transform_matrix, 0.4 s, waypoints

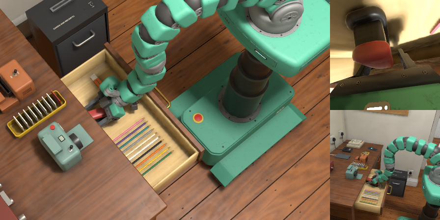R 642 -197 33, 78 -24 -58, 29 96 0, 70. Camera 1005 488 1838, -30 -28 -91, -76 64 5
matrix: -0.555 0.294 0.778 0.642 0.175 0.956 -0.237 -0.197 -0.813 0.004 -0.582 0.033; gripper: 0.070

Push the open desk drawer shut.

matrix: -0.644 0.287 0.709 0.605 0.191 0.958 -0.214 -0.194 -0.741 -0.003 -0.672 0.109
